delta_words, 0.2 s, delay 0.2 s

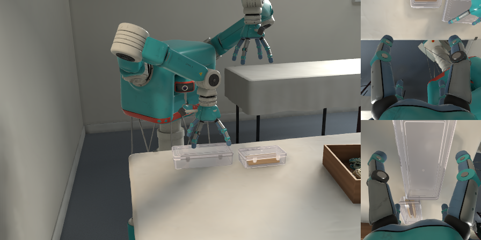R 79 445 1239, -1 100 0, 62 0 78, 126, tips 0 -82 118, 82 0 117, 0 83 117, -83 0 117. L 256 196 1405, 0 100 0, -58 0 -81, 126, tips 0 73 123, 73 0 123, 0 -73 123, -73 0 123. Camera 528, -1 29 96, 100 4 0

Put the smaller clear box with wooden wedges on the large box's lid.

R right 96 down 3 near 14 ccw 2t500506503i491500504m500491504r509500504 L right 0
